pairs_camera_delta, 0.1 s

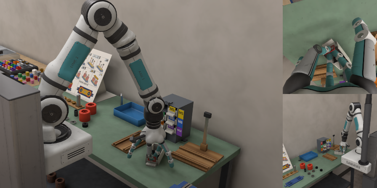R 45 258 1495, -2 89 45, 32 -42 85, 5, tips 0 -9 146, 89 -29 145, 7 8 147, -7 9 147, -90 -29 144. Base. Camera 852, 4 -92 -38

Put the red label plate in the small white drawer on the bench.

position x=+0 y=+0 z=+0 grip=+7 thumb thumb_x=+0 thumb_y=-4 thumb_z=+0 index index_x=+0 index_y=+0 index_z=+0 middle middle_x=+2 middle_y=+3 middle_z=+0 ring ring_x=-2 ring_y=+3 ring_z=+0 little little_x=+1 little_y=+0 little_z=+1 | base forward=+0 left=+0 turn_left=+0.0
